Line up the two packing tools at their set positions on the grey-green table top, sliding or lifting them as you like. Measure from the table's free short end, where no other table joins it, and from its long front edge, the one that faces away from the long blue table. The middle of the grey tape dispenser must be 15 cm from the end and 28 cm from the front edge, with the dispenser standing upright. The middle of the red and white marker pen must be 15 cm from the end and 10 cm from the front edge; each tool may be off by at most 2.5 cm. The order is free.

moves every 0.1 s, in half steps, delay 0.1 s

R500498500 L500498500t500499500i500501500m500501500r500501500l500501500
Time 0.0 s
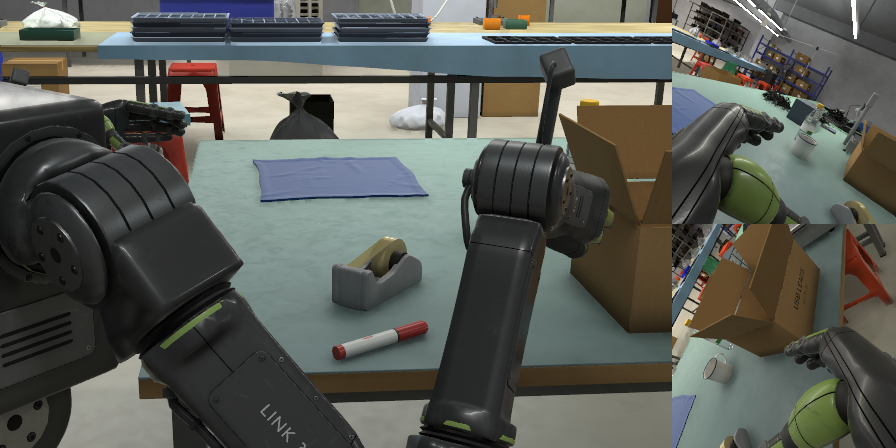C517 R549556471476523595595528517096t515488623i521606624m504606625r487607622l472604602e512600383 L433568584590525464457533416096t515512623i521394624m504394625r487393622l472396602e341599527

L508502492506504502500t500489501i500512501m500512500r500512500l500509505
L522506479514510502500i500513501l500508504
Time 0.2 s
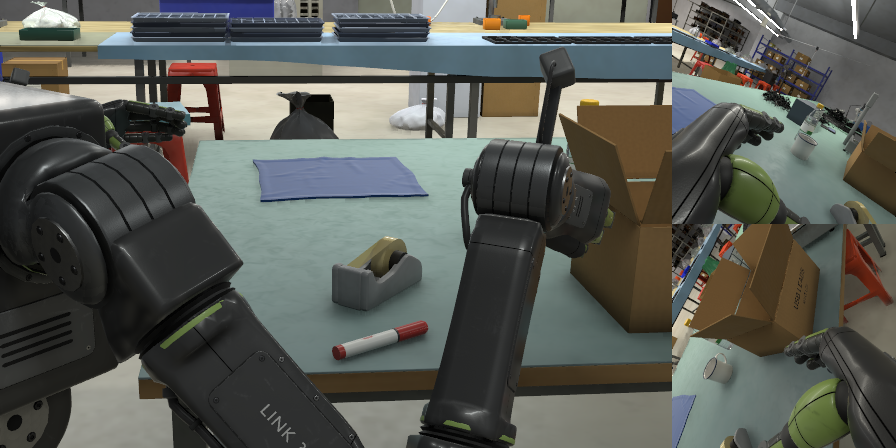C517 R549556471476523595595528517096t515488623i521606624m504606625r487607622l472604602e513600383 L434568584589526463456534417096t515509624i521398625m504396625r487396622l472398603e341599527

L539512463524516503500t500485501i500514501m500512500r500512500
L553516451534522505500t500487500i500512500m500512500r500512500l501510504
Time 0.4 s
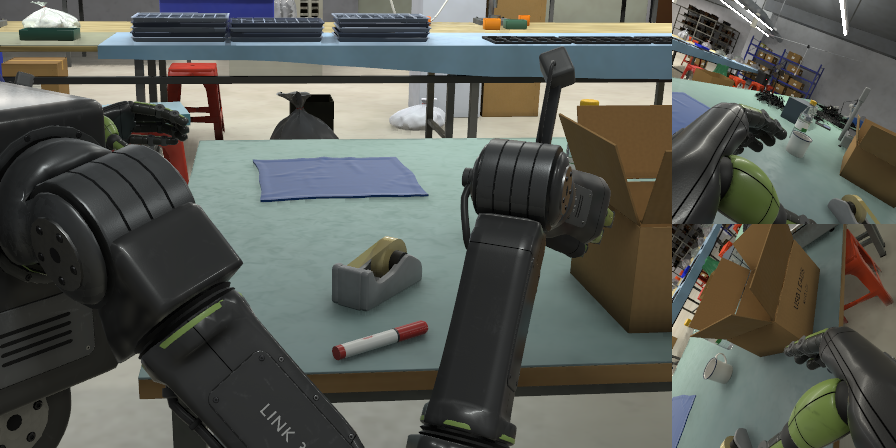C517 R549556471477523595595528517096t515488623i521606624m504606625r487607622l472604602e513600383 L436569581588529461452538421081t515502624i521406625m504404625r487404622l472404606e343600527

R501500498 L563518439542526508500t500487500i500512500m500512500r500512500l500513502
L571522433548528507500t500488500i500510500m500512500r500512500l500513501
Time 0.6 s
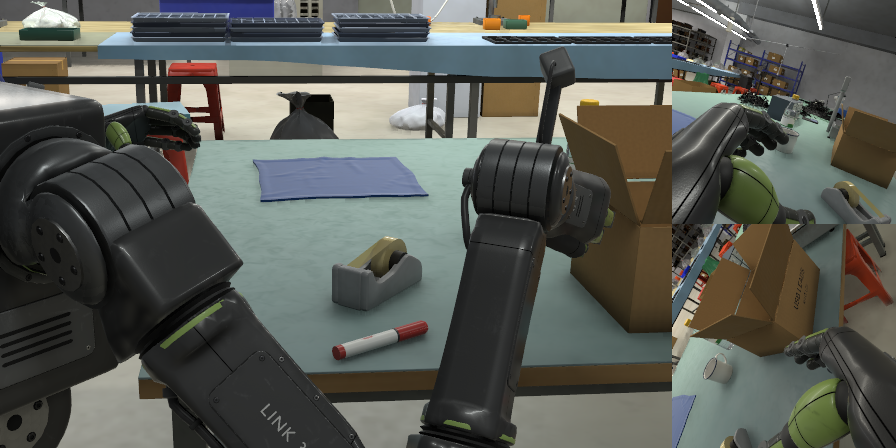C517 R549556471477523595595528517096t515488623i521606624m504606625r487607622l472604602e513600382 L444572573582539457443550435062t515492624i521416626m504413625r488413622l473412609e349602528

L574524427550530508500t500488500i500511500m500512500r500512500l500510500
L576524428550532508500t500490500i500505500m500511500r500511500l500503500
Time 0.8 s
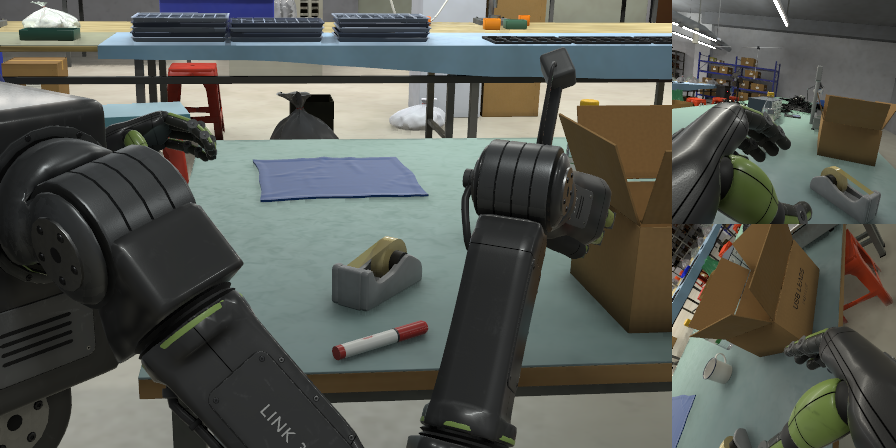C517 R549556471477523595595528517096t515488623i521606624m504606625r487607622l472604602e512600382 L452576565576549457435559453049t515485624i521421626m504420625r488420622l473420609e354603529

L576524428550532508500t500497500i500506500m500505500r500505500l500505500
L575524425550532508500t500498500i500504500m500504500r500504500
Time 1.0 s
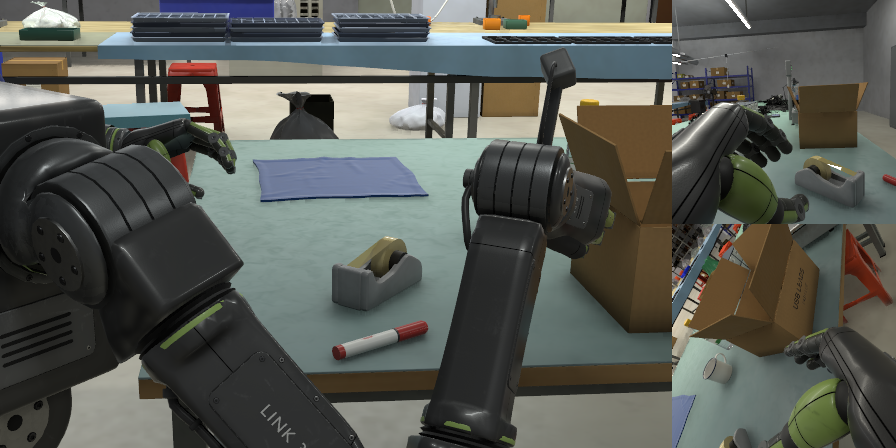C517 R550556471477523595595528517096t515488623i521606624m504606625r487607622l472604602e512600382 L461579557569559458428564473040t515480624i521425626m504426625r488426622l473422610e360603532

L575524425550532508500t500501500i500502500m500501500
L575524425548530507500t501488498i500506499m500504499
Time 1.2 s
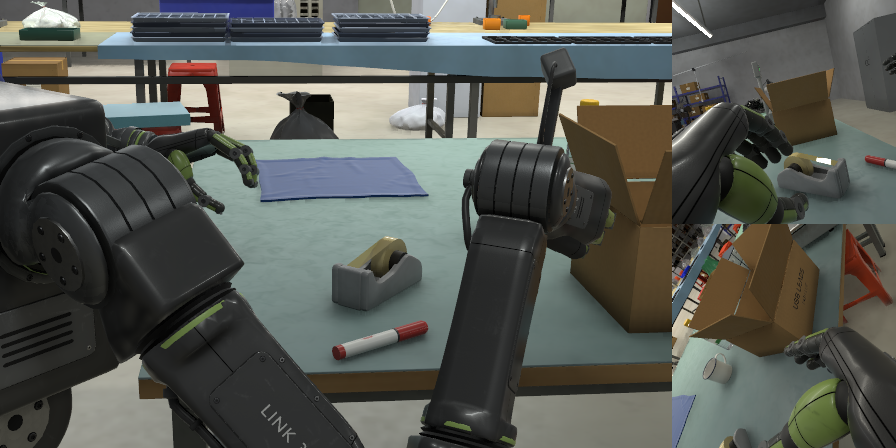C517 R550556471477523595595528517096t515488623i521606624m504606625r487607622l472604602e512600382 L469582549562568462425565494038t515481624i521428626m504427625r488427622l473425609e367603534

L575524424548530507500t500499500i500501500m500501500
L574524423550532508500t501489498i500506499m500504499
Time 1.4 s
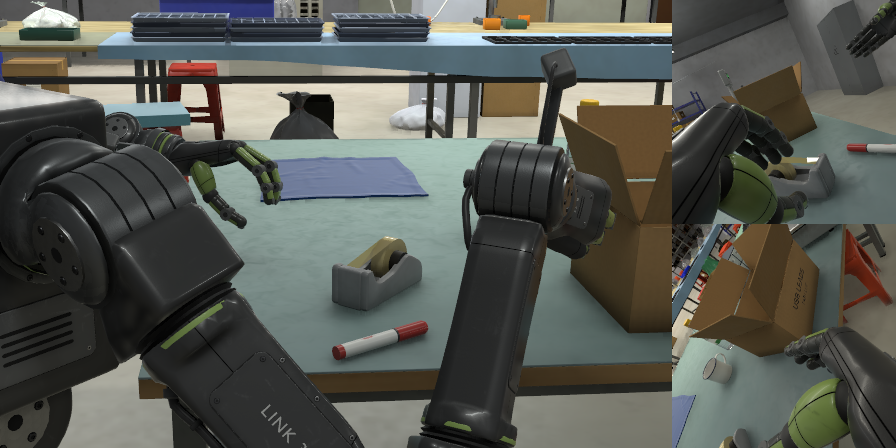C517 R550556471477523595595528517096t515488623i521606624m504606625r487607622l472604602e512600382 L477585541556576468423562515030t516475624i521430625m504429625r488428622l473425609e374602536

L573524425550532508500t499504500i500498500m500499500
L574524423550530508500t499503500
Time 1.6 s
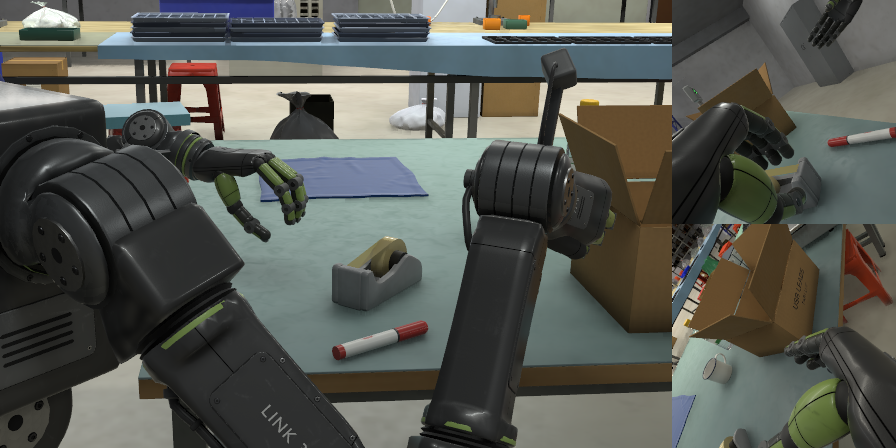C517 R550556471477523595595528517096t515488623i521606624m504606625r487607622l472604602e512600382 L485588533550583477425555536027t516473623i521432625m504430625r488428622l473425609e382600537

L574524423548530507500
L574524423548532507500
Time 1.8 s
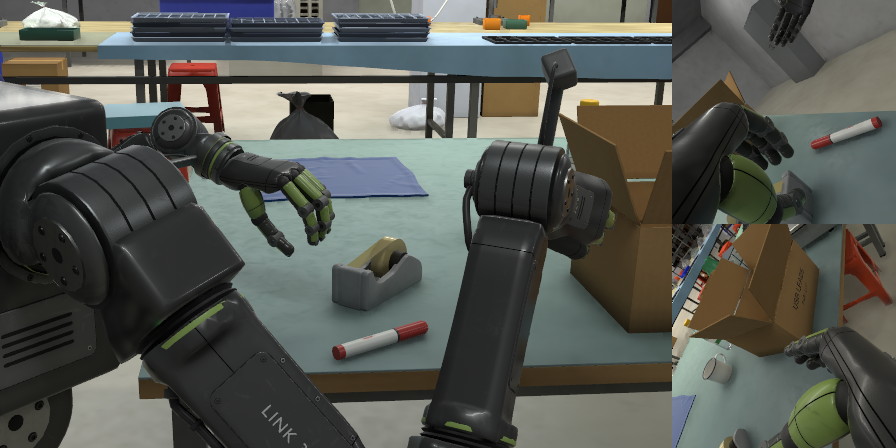C517 R550556471477523595595528517096t515488623i521606624m504606625r487607622l472604602e512600382 L493591525546588487428545553034t515478624i521429625m504428625r488428622l473425609e391597538

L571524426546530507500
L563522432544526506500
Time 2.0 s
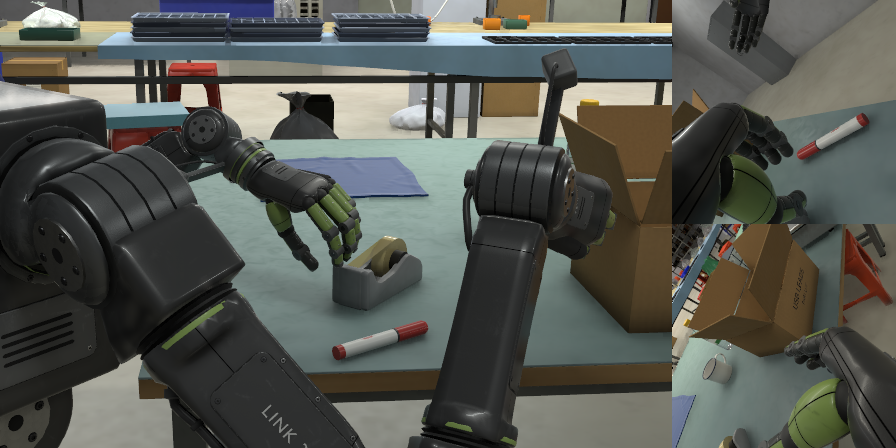C517 R550556471477523595595528517096t515488623i521606624m504606625r487607622l472604602e512600382 L501594517542591498435532568035t515478624i521428625m504428625r488428622l473425609e401593537

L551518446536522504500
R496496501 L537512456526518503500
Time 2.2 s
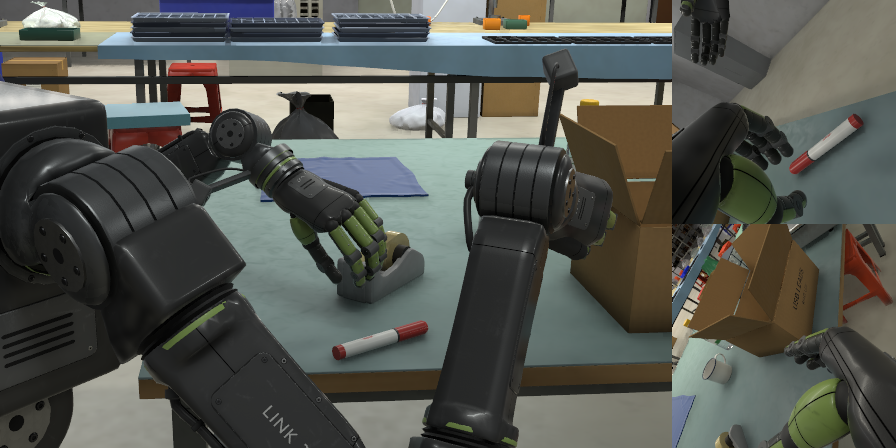C517 R550556471477523595595528517096t515488623i521606624m504606625r487607622l472604602e512600382 L507597511541591508440520578035t515478624i521428625m504428625r488428622l473425609e409590536

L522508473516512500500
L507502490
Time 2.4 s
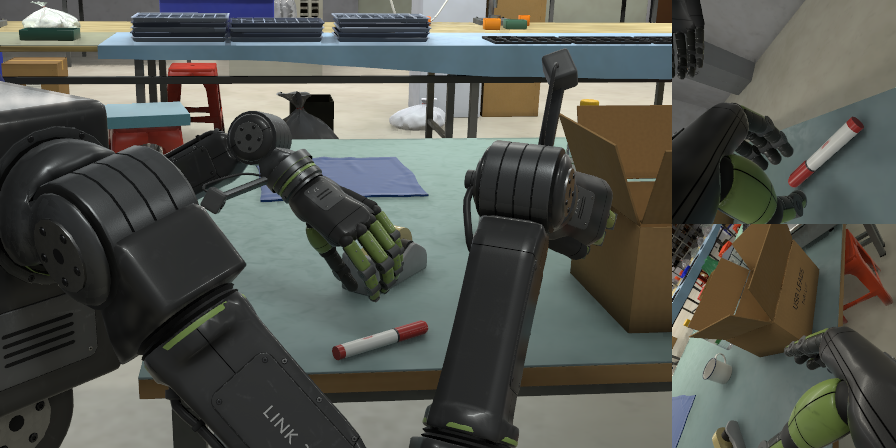C517 R550556471476523595595528517096t515488623i521606624m504606625r487607622l472604602e513600383 L510598508540591512444514582035t515478624i521428625m504428625r488428622l473425609e413589535

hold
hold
